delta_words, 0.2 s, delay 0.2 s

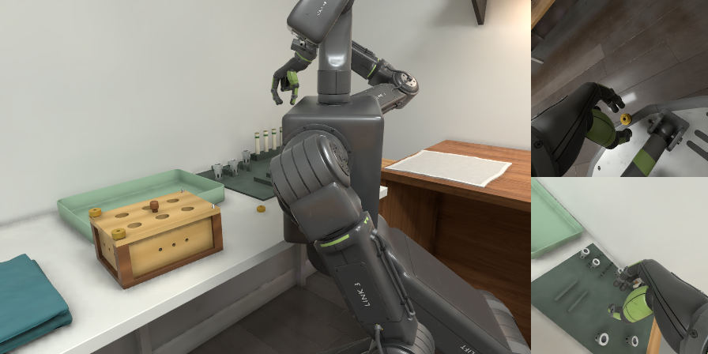R 60 158 1271, 0 100 0, -83 0 55, 33, tips 15 23 125, 24 70 126, 6 70 126, -10 40 66, -22 39 59. L 0 905 549, 15 97 20, 57 -25 78, 39, tips 15 -20 124, 23 -74 126, 6 -74 125, -10 -40 66, -22 -39 60. Base. Camera 1192, -1 31 95, 100 3 0

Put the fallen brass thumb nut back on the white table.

R right 0 open 1t500500500r500500500l500500500 L right 5 down 11 near 2 open 1t500500500r500500500l500500500 B500500500
